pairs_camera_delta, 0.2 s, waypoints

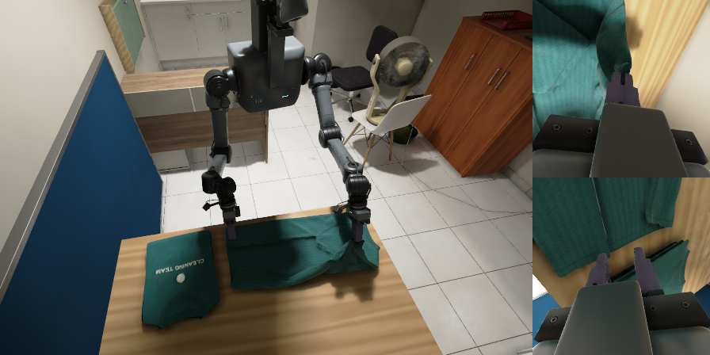R -144 235 1075, 9 94 32, 17 30 -94, 36. L 351 230 985, 10 96 25, 16 24 -96, 3. Base. Camera 1838, 1 -67 -75

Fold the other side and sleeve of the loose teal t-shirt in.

R: position x=-7 y=-1 z=+1 rotation rx=+0.0 ry=+0.3 rz=+0.4 | L: position x=-7 y=+3 z=-2 rotation rx=+0.0 ry=+0.3 rz=+0.4 grip=+1 | base forward=+1 left=-1 turn_left=+0.7
